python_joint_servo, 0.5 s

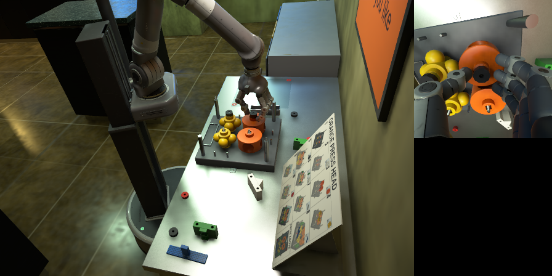R joints 46 19 23 119 -24 51 5, 471 -191 139, 0 0 -100, 82 -57 0, 38, tips 0 -31 176, 30 29 178, 0 30 178, -30 29 178. Torso joints 730. Base. Camera 253 -1196 863, 1 78 -63, 98 -12 -14
arm.servo_j([0.796, 0.326, 0.409, 2.078, -0.418, 0.895, 0.091])
arm.gripper.move(0.038)
arm.move_thumb(0.000, -0.031, 0.176)
arm.move_index(0.030, 0.029, 0.178)
arm.move_middle(0.000, 0.030, 0.178)
arm.move_ring(-0.030, 0.029, 0.178)
torso.move(0.730)
base.move(0.000, 0.000, 0.000)

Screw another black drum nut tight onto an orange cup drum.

arm.servo_j([0.955, 0.354, 0.593, 2.080, -0.521, 0.916, -0.763])
arm.gripper.move(0.039)
arm.move_thumb(0.000, -0.032, 0.176)
arm.move_index(0.030, 0.030, 0.178)
